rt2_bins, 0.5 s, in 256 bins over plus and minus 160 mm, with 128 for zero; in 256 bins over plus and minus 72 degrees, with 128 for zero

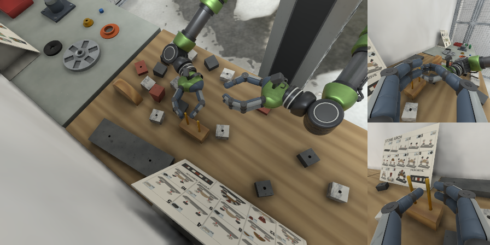R 527 -96 92, 83 55 -9, 55 -84 0, 20, tips 0 -19 145, 12 18 146, -12 18 146. L 436 1 205, 55 -83 -9, -83 -55 0, 25, tips 0 22 146, 12 -21 147, -12 -21 147. Base. Camera 721 174 739, -23 -36 -91, -66 74 -13

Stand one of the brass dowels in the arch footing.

0 128 128 128 128 128 128 236 128 132 128 128 124 128 128 124 128 128 128 128 128 128 128 203 128 128 128 128 128 128 128 128 128 128 128 128
